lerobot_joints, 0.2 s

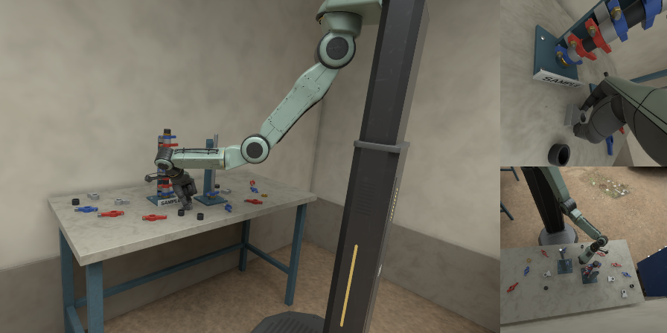R joints -28 28 56 -40 -98 75, 585 124 762, -31 -22 -93, 57 -82 0, 18, tips 19 31 149, 20 83 150, 8 54 75, -14 51 67. Torso joints 684. Base. Camera -264 945 1205, 54 -81 -21, -82 -57 9
{"j1.pos": -28.3, "j2.pos": 27.6, "j3.pos": 56.2, "j4.pos": -39.8, "j5.pos": -98.5, "j6.pos": 75.1, "grip.pos": 16, "thumb_x.pos": 19.4, "thumb_y.pos": 31.4, "thumb_z.pos": 148.5, "index_x.pos": 20.0, "index_y.pos": 82.9, "index_z.pos": 149.8, "middle_x.pos": 8.5, "middle_y.pos": 54.4, "middle_z.pos": 75.4, "ring_x.pos": -13.6, "ring_y.pos": 51.4, "ring_z.pos": 67.5, "t1.pos": 684.1, "forward.pos": 0.0, "left.pos": 0.0, "turn_left.pos": 0.0}

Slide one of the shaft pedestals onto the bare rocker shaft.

{"j1.pos": -28.3, "j2.pos": 27.7, "j3.pos": 56.1, "j4.pos": -39.8, "j5.pos": -98.5, "j6.pos": 75.1, "grip.pos": 23, "thumb_x.pos": 19.4, "thumb_y.pos": 24.5, "thumb_z.pos": 148.5, "index_x.pos": 19.0, "index_y.pos": 88.5, "index_z.pos": 149.7, "middle_x.pos": 8.5, "middle_y.pos": 53.4, "middle_z.pos": 81.9, "ring_x.pos": -13.6, "ring_y.pos": 49.9, "ring_z.pos": 73.0, "t1.pos": 684.1, "forward.pos": 0.0, "left.pos": 0.0, "turn_left.pos": 0.0}
